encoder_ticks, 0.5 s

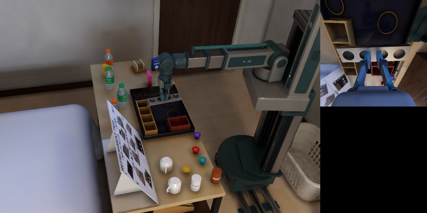R joints -16 94 71 82 0 -94 -92, 637 173 111, 0 1 -100, -95 -31 0, 14. Torso joints 602. Base. Camera 703 1532 1225, -3 -75 -66, -100 0 4
1863,3121,71,82,2053,975,1004,14,602,0,0,2048

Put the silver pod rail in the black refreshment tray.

2007,3095,67,78,2046,1000,895,0,602,0,0,2048
